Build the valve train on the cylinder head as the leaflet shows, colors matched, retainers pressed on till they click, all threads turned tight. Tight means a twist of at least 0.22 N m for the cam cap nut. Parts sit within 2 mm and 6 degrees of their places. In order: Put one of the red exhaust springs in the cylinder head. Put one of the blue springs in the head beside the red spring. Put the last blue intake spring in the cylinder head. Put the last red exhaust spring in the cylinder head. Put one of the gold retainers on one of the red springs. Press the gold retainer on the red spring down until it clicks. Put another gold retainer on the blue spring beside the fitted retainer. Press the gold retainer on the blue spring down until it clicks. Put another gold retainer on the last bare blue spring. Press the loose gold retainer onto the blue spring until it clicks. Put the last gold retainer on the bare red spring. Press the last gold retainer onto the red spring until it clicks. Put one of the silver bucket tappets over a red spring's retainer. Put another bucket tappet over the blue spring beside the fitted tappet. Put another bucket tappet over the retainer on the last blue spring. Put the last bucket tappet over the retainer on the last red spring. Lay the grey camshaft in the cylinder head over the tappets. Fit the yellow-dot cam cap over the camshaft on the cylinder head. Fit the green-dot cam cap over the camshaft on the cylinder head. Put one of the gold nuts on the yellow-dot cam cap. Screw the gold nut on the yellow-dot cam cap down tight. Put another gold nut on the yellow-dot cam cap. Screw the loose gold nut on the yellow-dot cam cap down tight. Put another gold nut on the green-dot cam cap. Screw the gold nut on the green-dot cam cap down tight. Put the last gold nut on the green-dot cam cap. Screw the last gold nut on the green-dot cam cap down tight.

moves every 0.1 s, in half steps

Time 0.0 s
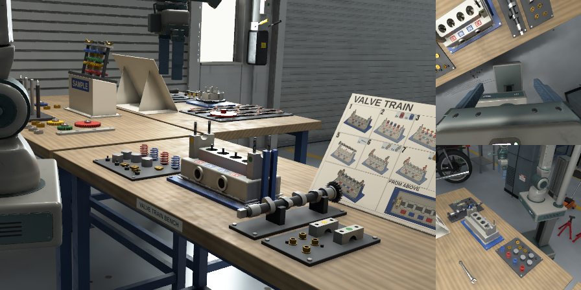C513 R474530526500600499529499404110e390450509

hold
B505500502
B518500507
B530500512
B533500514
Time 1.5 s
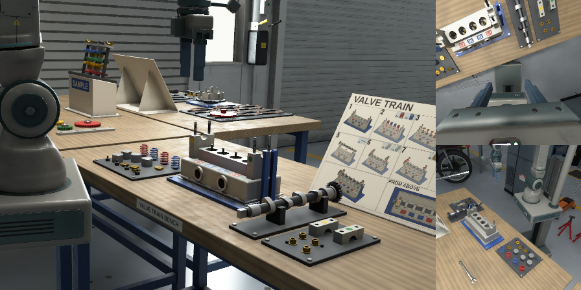C513 R484532539500600499540499408056e403450513

R487524568500468500474
R485530581500462500500
R483534592500456500500
R480534598501454502500
R478534600503454501500
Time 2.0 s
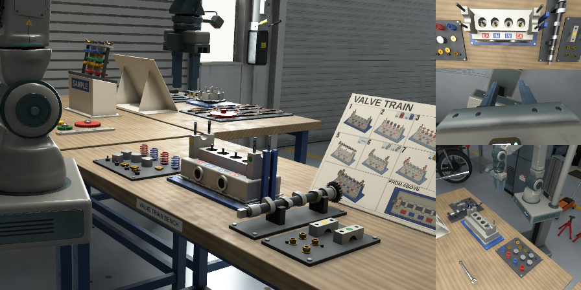C513 R480541563499600499572500431044e409451518

R480534598502454499500
R480534598502454499500
R480534598501454502500
R481534596501456502500
R481536596502456499500
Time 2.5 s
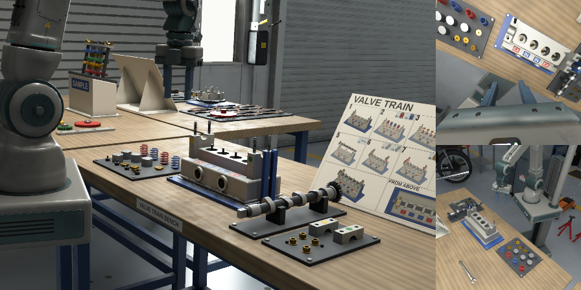C513 R475550590499600499595500468044e421453530

R481536596502456499500
R481538596502456499500
R482540595502456499500
R482542595502456499500
R482542595502456499500
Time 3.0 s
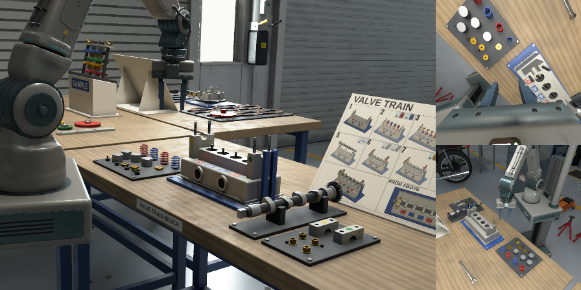C513 R470562617500600500600500510044e432460546

R481546593501456502500
R482550590501458502500
R483554587502458499500
R483558585502460499500
R484562579502464499500
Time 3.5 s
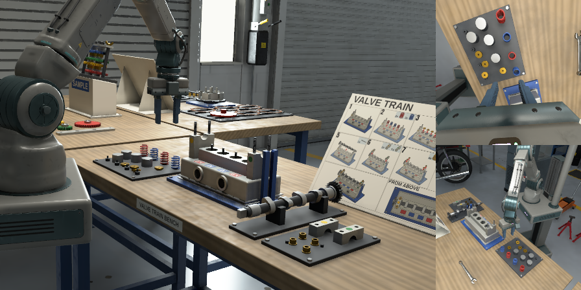C513 R465577641500600499588501547044e442473565

R487566568502468499500
R491564549502476499500
R496556531502486499500
R499544517503492501500
R499530506
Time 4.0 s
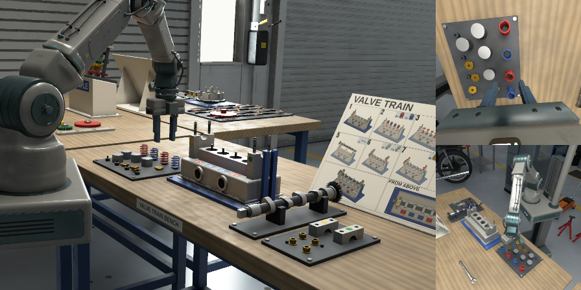C513 R463592651500600500579500561044e446486577

R500514500500500500500
hold
R500500500
hold
R502502499
R500514504
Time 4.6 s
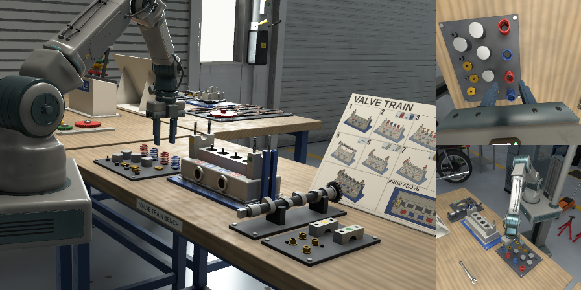C513 R463593651500600500579500561044e446487578

R500528507499500498500
R500534507
R499530503
R500520500
R499514498
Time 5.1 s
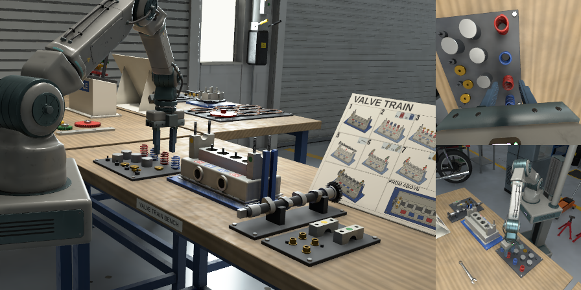C513 R463601652500600500579500561044e447492581

hold
hold
R502500499500500500460
R502500499500500500460
R500500500500500500468
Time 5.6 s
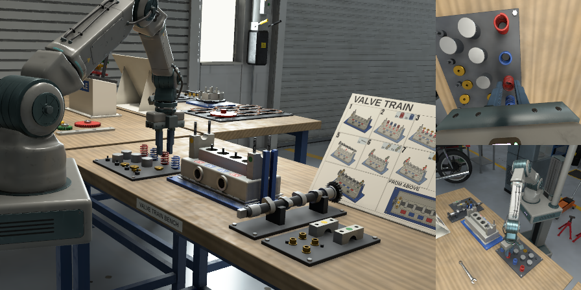C513 R463601652500600500579500561025e447492582

hold
R502500499
hold
R500500500
R500500500
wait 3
R502482499
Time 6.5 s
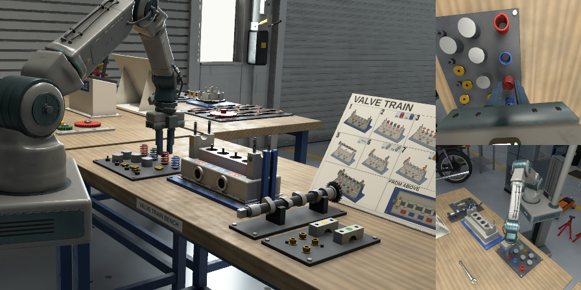C513 R463601652500600499579500561025e447492582

R502462496
R508442490
R513432480
R526424467
R536422456
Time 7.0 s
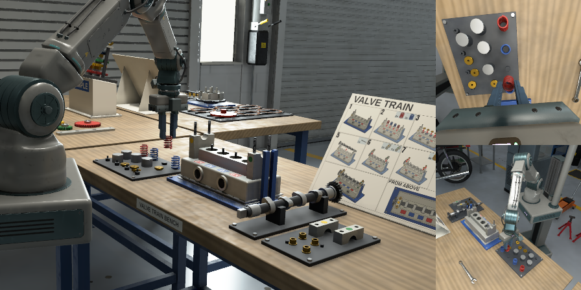C513 R466586648501600500579500561025e446483574

R540424448
R542428444
R543432441
R546436439
R551442436
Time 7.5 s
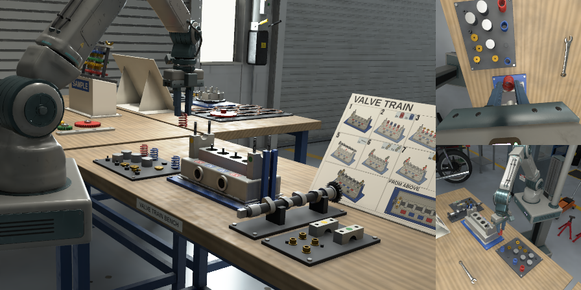C513 R477568634501600500579500561025e446472558

R554448432
R555456431
R555468431
R550488437
R544508446500500500500
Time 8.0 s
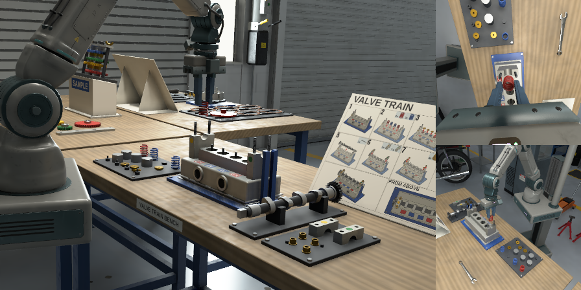C513 R492556616500600500579500561025e447466546

R534532457
R524548468
R515556483
R507554493
R502542496
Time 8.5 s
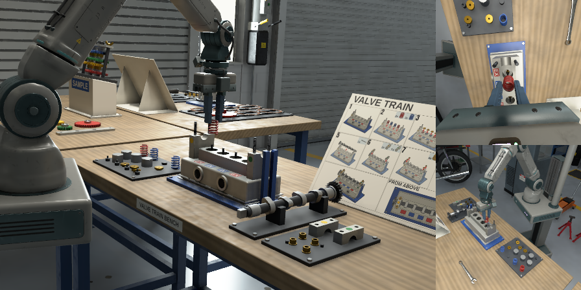C513 R499567607500600500579500561025e451468545

R501530497
R500514500
hold
hold
hold
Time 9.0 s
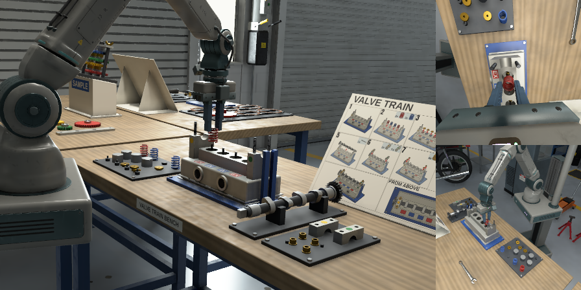C513 R499573607500600500579500561025e453469545

R499502498
R498506497
R498520497
R499534498
R500538500
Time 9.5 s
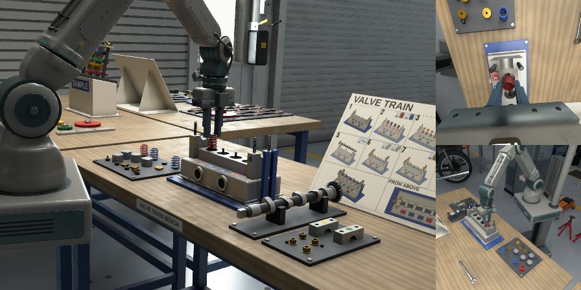C513 R498578606500600500579500561025e454470546

R500532500
R500528500
R500524500
R500518500
R500510500
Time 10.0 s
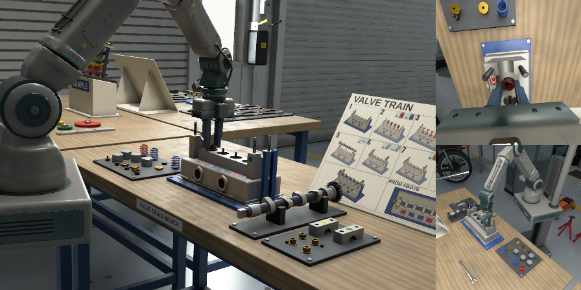C513 R498584606500600500579500561025e457473548

R498504501
hold
hold
R500500500
R500500500500500500513
hold
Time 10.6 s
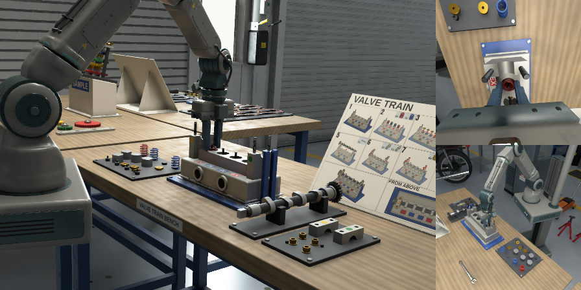C513 R498585606500600500579500561038e457473549

hold
hold
R500496500
R500480500
R500460500
R498438501
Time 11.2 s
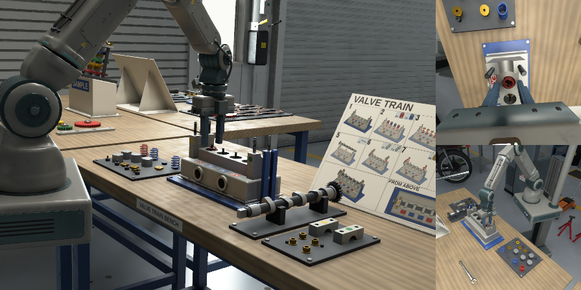C513 R498581606500600500579500561038e455472547

R495426503
R489428512
R480440525498500501506
R469460541
R460484552
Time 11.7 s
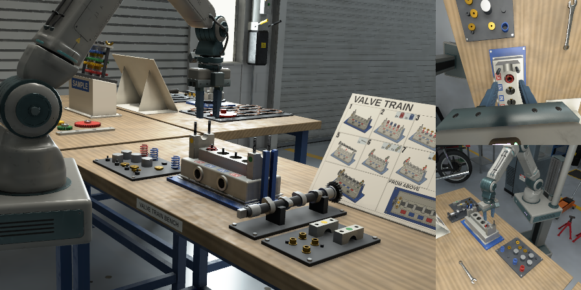C513 R494564612500600499579500561044e449467546

R450510563
R444530572
R443548575
R447562570
R454572561e499536558
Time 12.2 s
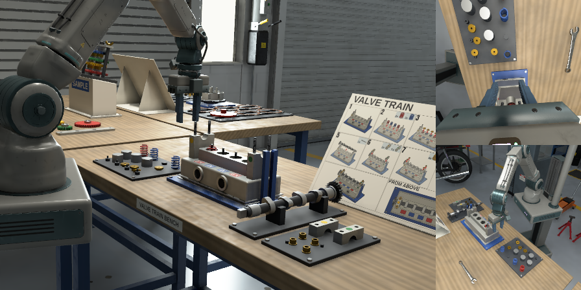C513 R481571629500600499579501561044e449474559

R461576551503500501500e500538555
R470570538
R483562525
R491548513
R496534505
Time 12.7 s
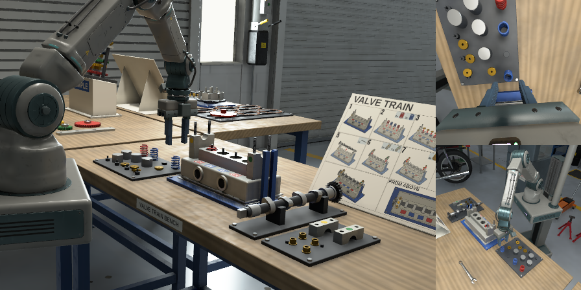C513 R473590640500600500579501561044e449483571

R500516500
hold
hold
hold
R500514500
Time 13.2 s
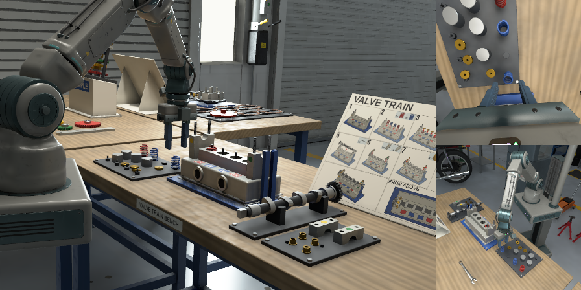C513 R472593640500600500579500561044e450484571

R497530499
R497532499
R500526500499500498500
R500518500
R500512500
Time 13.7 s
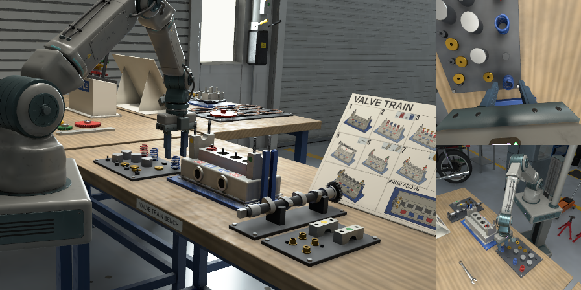C513 R472600640500600499579500561044e451487574

R500506500
hold
hold
R500500500500500500460
R499500498500500500460
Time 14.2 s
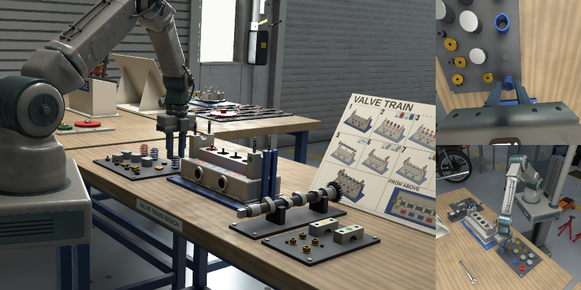C513 R472601640500600499579500561026e451487575

R499500498500500500470
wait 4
R502498499
hold
hold
R500500500
R500490500
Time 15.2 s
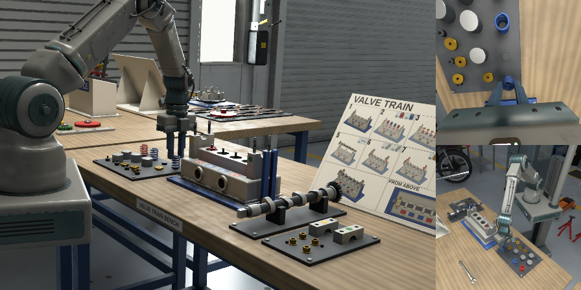C513 R472601640500600499579500561025e451487574

R500472500
R502450496
R505434492
R510420486
R516410478
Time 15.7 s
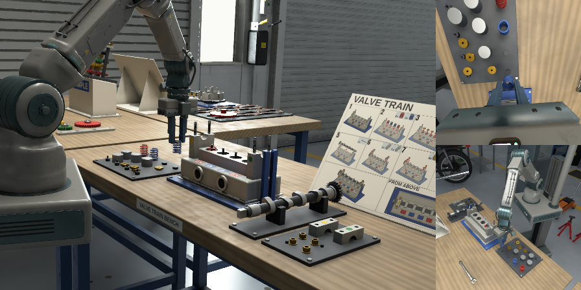C513 R473587639501600500579500561025e449480568

R521406470
R528408463
R535414454
R541424445
R548438438
